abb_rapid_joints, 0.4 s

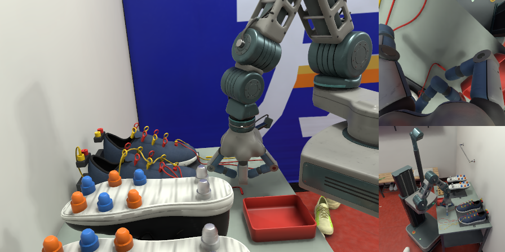R joints 29 -108 29 126 6 29 -56, 295 200 34, 8 -9 -99, -67 73 -12, 90, tips 0 -122 139, 21 0 125, 0 -14 112, -21 0 124. Torso joints 572. Base. Camera -122 708 433, 72 -60 -34, -66 -75 -7
MoveAbsJ [28.9,-107.9,28.6,126.2,6.5,29.3,-56.4], vmax, fine, tool0;
g_MoveTo 89.8;
Set_thumb [0.0,-122.5,138.9];
Set_index [21.4,0.0,124.6];
Set_middle [0.0,-13.7,111.5];
Set_ring [-21.0,0.0,124.3];
Set_torso [572.2];
Set_base [0.0,0.0,0.0];

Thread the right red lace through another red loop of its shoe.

g_MoveTo 85.8;
Set_thumb [0.0,-125.6,136.0];
Set_index [21.8,0.0,124.2];
Set_middle [0.0,-21.4,102.2];
Set_ring [-21.1,0.0,125.0];
